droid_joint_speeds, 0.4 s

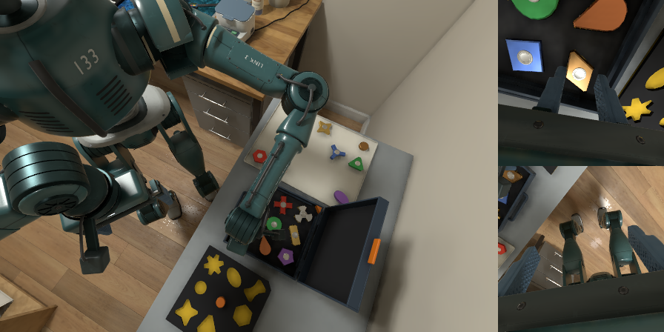R joints 101 14 -80 105 -76 99 -87, 352 9 293, 0 0 -100, 0 -100 0, 110. L joints 77 40 -97 97 78 -76 99, 461 178 41, 0 0 -100, 65 -76 0, 36. Torso joints 412. Base. Camera 517 155 731, -32 18 -93, 47 88 1

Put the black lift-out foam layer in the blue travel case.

[0.01, 0.00, 0.01, -0.01, 0.01, 0.01, 0.00, 0.00, 0.15, -0.52, 0.03, -0.57, 0.20, -0.09, -0.24, 0.67, -0.004, 0.000, 0.000, 0.000]
